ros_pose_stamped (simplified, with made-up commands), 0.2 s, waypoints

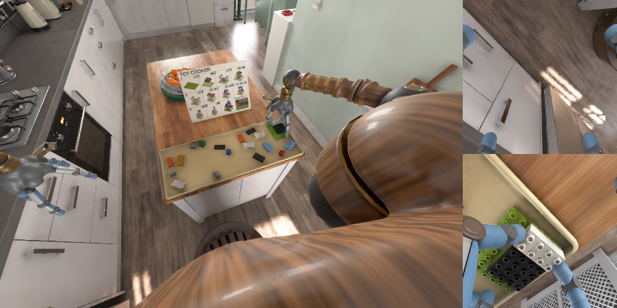R 610 -580 44, 0 0 -100, -6 -100 0, 56, tips 0 -38 178, 120 0 176, 0 38 178, -116 0 177. L 579 503 163, 0 0 -100, 0 -100 0, 195, tips 0 110 179, 110 0 179, 0 -110 179, -110 0 179. Camera 99 -29 766, 48 -22 -85, -42 -91 0
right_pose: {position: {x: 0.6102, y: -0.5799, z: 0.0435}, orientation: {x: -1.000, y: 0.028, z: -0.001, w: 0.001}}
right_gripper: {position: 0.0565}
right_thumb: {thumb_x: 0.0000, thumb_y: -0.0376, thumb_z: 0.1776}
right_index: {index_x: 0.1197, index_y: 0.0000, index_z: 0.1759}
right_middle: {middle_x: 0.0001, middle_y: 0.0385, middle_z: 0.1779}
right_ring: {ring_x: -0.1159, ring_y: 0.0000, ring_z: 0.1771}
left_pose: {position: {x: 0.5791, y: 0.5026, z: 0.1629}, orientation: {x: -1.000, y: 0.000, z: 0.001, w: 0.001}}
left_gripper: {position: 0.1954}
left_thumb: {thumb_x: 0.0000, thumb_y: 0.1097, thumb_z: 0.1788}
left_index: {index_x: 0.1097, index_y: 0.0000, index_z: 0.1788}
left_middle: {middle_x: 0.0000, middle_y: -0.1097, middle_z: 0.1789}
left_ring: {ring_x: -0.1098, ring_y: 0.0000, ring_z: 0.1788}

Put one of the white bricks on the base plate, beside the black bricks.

right_pose: {position: {x: 0.6087, y: -0.5796, z: 0.0406}, orientation: {x: -1.000, y: 0.028, z: -0.002, w: 0.001}}
right_gripper: {position: 0.0417}
right_thumb: {thumb_x: 0.0000, thumb_y: -0.0106, thumb_z: 0.1633}
right_index: {index_x: 0.1200, index_y: 0.0000, index_z: 0.1757}
right_middle: {middle_x: 0.0001, middle_y: -0.0019, middle_z: 0.1551}
right_ring: {ring_x: -0.1158, ring_y: 0.0000, ring_z: 0.1772}
left_pose: {position: {x: 0.5789, y: 0.5026, z: 0.1629}, orientation: {x: -1.000, y: 0.000, z: 0.001, w: 0.000}}
